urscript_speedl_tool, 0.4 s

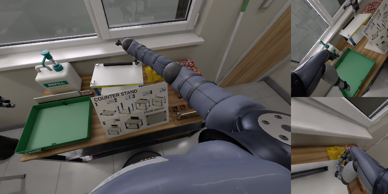R -46 535 646, 0 100 0, 54 1 84, 2, tips 17 33 107, 19 56 107, 7 45 63, -10 43 56, -22 42 51. L -512 353 138, 0 100 0, -18 0 -98, 96, tips 15 12 123, 21 -104 125, 4 -106 125, -13 -107 121, -28 -104 102. Base. Head -20 57. Camera 736, 0 84 55, 100 0 0

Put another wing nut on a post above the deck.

speedl(in_tool([0.001, 0.000, 0.015, 0.00, 0.00, 0.00]), a=5) # right
rq_move(255) # right
set_thumb([0.000, 0.000, 0.000]) # right
set_index([0.000, 0.000, 0.000]) # right
set_middle([0.000, 0.000, 0.000]) # right
set_ring([0.000, 0.000, 0.000]) # right
set_little([0.000, 0.000, 0.000]) # right
speedl(in_tool([0.000, 0.000, 0.000, 0.00, 0.00, 0.00]), a=5) # left
rq_move(1) # left
set_thumb([0.000, 0.000, 0.000]) # left
set_index([0.000, 0.000, 0.000]) # left
set_middle([0.000, 0.000, 0.000]) # left
set_ring([0.000, 0.000, 0.000]) # left
set_little([0.000, 0.000, 0.000]) # left
set_base([0.000, 0.000, 0.000])
set_head([0.00, 0.00])
